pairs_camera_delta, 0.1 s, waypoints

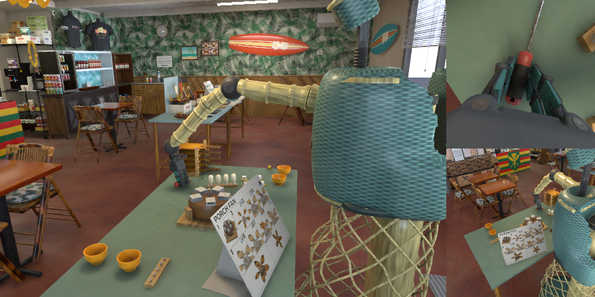R -234 190 1878, 23 87 43, 64 20 -74, 32. Base. Camera 1491, -2 -96 -27

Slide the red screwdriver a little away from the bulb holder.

position x=-4 y=+2 z=+10 rotation rx=+0.1 ry=+4.3 rz=+1.7 grip=-9 | base forward=+0 left=+0 turn_left=+0.0
